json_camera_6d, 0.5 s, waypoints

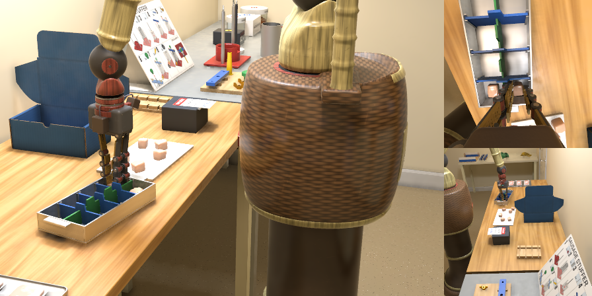R -251 72 1585, -1 93 36, -87 -19 46, 23. Camera 673, 1 -94 -35
{"arm": {"position": [-0.251, 0.072, 1.585], "rotation": [-0.500, 0.302, -0.812, -0.866, -0.189, 0.463], "gripper": 0.023}}

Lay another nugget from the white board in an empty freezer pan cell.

{"arm": {"position": [-0.251, 0.072, 1.585], "rotation": [-0.492, 0.304, -0.816, -0.870, -0.182, 0.458], "gripper": 0.030}}
